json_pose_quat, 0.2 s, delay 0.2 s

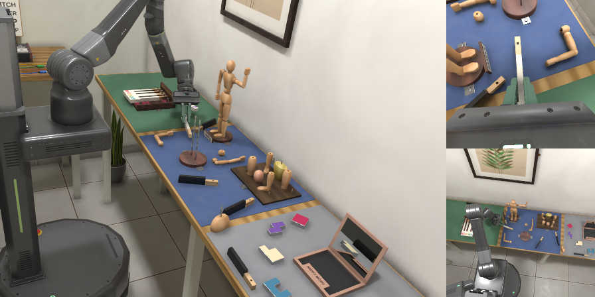R 511 -27 45, -16 -59 -79, -96 27 0, 11. Base. Camera -211 -1418 799, 49 73 -48, 86 -49 13
{"arm": {"position": [0.511, -0.027, 0.045], "rotation": [0.256, 0.572, -0.755, 0.195], "gripper": 0.011}, "base": [0.000, 0.000, 0.000]}

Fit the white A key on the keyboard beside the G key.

{"arm": {"position": [0.496, 0.006, 0.060], "rotation": [0.226, 0.679, -0.658, 0.234], "gripper": 0.000}}
